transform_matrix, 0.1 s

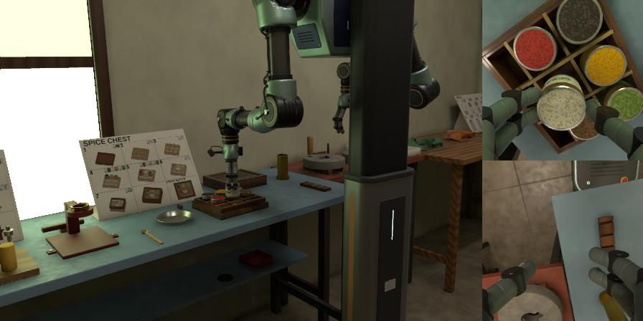R 331 -299 243, 0 0 -100, 0 100 0, 53, tips 0 -36 146, 12 35 147, -12 35 147. L 338 248 95, 0 0 -100, 88 -47 -1, 43, tips 0 30 145, 12 -29 146, -12 -30 147. Base. Camera -990 972 486, 85 -49 -20, -50 -86 -3
right matrix: -1.000 0.003 0.003 0.331 0.003 1.000 -0.001 -0.299 -0.003 -0.001 -1.000 0.243; gripper: 0.053; thumb: 0.000 -0.036 0.146; index: 0.012 0.035 0.147; middle: -0.012 0.035 0.147
left matrix: 0.472 0.882 -0.004 0.338 0.882 -0.472 0.003 0.248 0.001 -0.005 -1.000 0.095; gripper: 0.043; thumb: 0.000 0.030 0.145; index: 0.012 -0.029 0.146; middle: -0.012 -0.030 0.147
base: 0.000 0.000 0.000

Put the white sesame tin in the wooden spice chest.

right matrix: -1.000 0.003 0.003 0.332 0.003 1.000 -0.001 -0.299 -0.003 -0.001 -1.000 0.243; gripper: 0.054; middle: -0.012 0.034 0.147
left matrix: 0.471 0.882 -0.002 0.340 0.882 -0.471 0.001 0.251 0.000 -0.003 -1.000 0.071; gripper: 0.028; thumb: 0.000 0.017 0.142; index: 0.012 -0.020 0.145; middle: -0.012 -0.020 0.145
